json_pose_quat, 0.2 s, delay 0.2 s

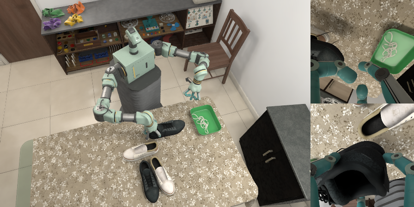R 530 -224 238, 7 18 -98, -99 -11 -10, 90, tips 0 -55 147, 45 25 146, -48 24 147. L 533 135 317, 11 -29 -95, -41 86 -31, 9, tips 0 0 147, 16 -9 109, -16 -10 109. Base. Camera 994 -568 1564, -41 32 -85, 64 77 -1
{"right": {"position": [0.530, -0.224, 0.238], "rotation": [0.094, -0.746, 0.659, 0.033], "gripper": 0.090, "thumb": [0.000, -0.055, 0.147], "index": [0.045, 0.025, 0.146], "middle": [-0.048, 0.024, 0.147]}, "left": {"position": [0.533, 0.135, 0.317], "rotation": [0.022, -0.214, 0.964, -0.156], "gripper": 0.009, "thumb": [0.000, 0.000, 0.147], "index": [0.016, -0.009, 0.109], "middle": [-0.016, -0.010, 0.109]}, "base": [0.000, 0.000, 0.000]}

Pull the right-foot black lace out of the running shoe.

{"right": {"position": [0.514, -0.167, 0.246], "rotation": [0.095, -0.853, 0.510, 0.052], "gripper": 0.075, "thumb": [0.000, -0.029, 0.143], "index": [0.016, 0.006, 0.139], "middle": [-0.016, 0.003, 0.138]}, "left": {"position": [0.513, 0.017, 0.330], "rotation": [0.010, -0.069, 0.983, -0.170]}}
